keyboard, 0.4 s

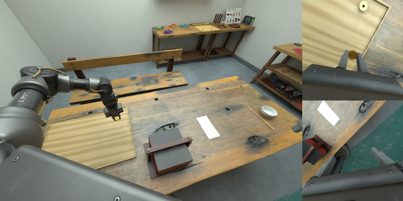R 549 338 162, 0 100 0, 96 0 -28, 110. L -240 663 429, 0 100 0, 91 0 42, 25. Base. Head 16 48. Camera 1547, 0 74 67, 100 0 0

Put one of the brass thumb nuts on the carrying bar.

L> d85 r38 s82 q23 x25
